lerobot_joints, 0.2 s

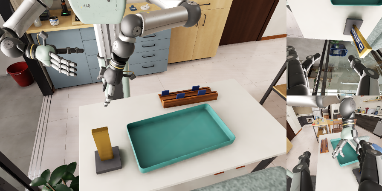R joints 37 43 -26 109 -67 26 138, 486 -44 440, -5 96 -26, 100 6 2, 126, tips 0 -75 145, 23 74 147, 0 74 147, -23 74 147. L joints 81 37 -80 97 -71 0 -17, 571 69 316, 11 -40 -91, 97 24 1, 74, tips 0 47 145, 23 -100 131, 0 -45 146, -23 -103 129. Torso joints 924. Camera 1131 227 843, -73 1 -69, 1 100 0
{"right_j1.pos": 36.6, "right_j2.pos": 43.3, "right_j3.pos": -26.3, "right_j4.pos": 109.2, "right_j5.pos": -66.6, "right_j6.pos": 26.0, "right_j7.pos": 137.6, "right_grip.pos": 100, "right_thumb_x.pos": 0.0, "right_thumb_y.pos": -75.3, "right_thumb_z.pos": 145.1, "right_index_x.pos": 23.0, "right_index_y.pos": 73.6, "right_index_z.pos": 146.7, "right_middle_x.pos": 0.0, "right_middle_y.pos": 73.6, "right_middle_z.pos": 146.7, "right_ring_x.pos": -23.0, "right_ring_y.pos": 73.6, "right_ring_z.pos": 146.7, "left_j1.pos": 80.9, "left_j2.pos": 37.0, "left_j3.pos": -80.0, "left_j4.pos": 97.4, "left_j5.pos": -71.4, "left_j6.pos": -0.1, "left_j7.pos": -17.4, "left_grip.pos": 59, "left_thumb_x.pos": 0.0, "left_thumb_y.pos": 47.0, "left_thumb_z.pos": 144.8, "left_index_x.pos": 23.0, "left_index_y.pos": -100.3, "left_index_z.pos": 131.3, "left_middle_x.pos": 0.0, "left_middle_y.pos": -45.0, "left_middle_z.pos": 146.4, "left_ring_x.pos": -23.0, "left_ring_y.pos": -102.6, "left_ring_z.pos": 129.3, "t1.pos": 923.9}

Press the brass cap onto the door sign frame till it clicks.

{"right_j1.pos": 36.7, "right_j2.pos": 43.3, "right_j3.pos": -26.4, "right_j4.pos": 109.0, "right_j5.pos": -66.6, "right_j6.pos": 26.0, "right_j7.pos": 137.5, "right_grip.pos": 100, "right_thumb_x.pos": 0.0, "right_thumb_y.pos": -75.3, "right_thumb_z.pos": 145.1, "right_index_x.pos": 23.0, "right_index_y.pos": 73.6, "right_index_z.pos": 146.8, "right_middle_x.pos": 0.0, "right_middle_y.pos": 73.6, "right_middle_z.pos": 146.8, "right_ring_x.pos": -23.0, "right_ring_y.pos": 73.6, "right_ring_z.pos": 146.8, "left_j1.pos": 80.2, "left_j2.pos": 38.8, "left_j3.pos": -79.3, "left_j4.pos": 101.7, "left_j5.pos": -71.7, "left_j6.pos": -0.5, "left_j7.pos": -15.3, "left_grip.pos": 60, "left_thumb_x.pos": 0.0, "left_thumb_y.pos": 47.3, "left_thumb_z.pos": 144.8, "left_index_x.pos": 23.0, "left_index_y.pos": -103.8, "left_index_z.pos": 127.8, "left_middle_x.pos": 0.0, "left_middle_y.pos": -45.4, "left_middle_z.pos": 146.4, "left_ring_x.pos": -23.0, "left_ring_y.pos": -102.2, "left_ring_z.pos": 129.6, "t1.pos": 923.9}
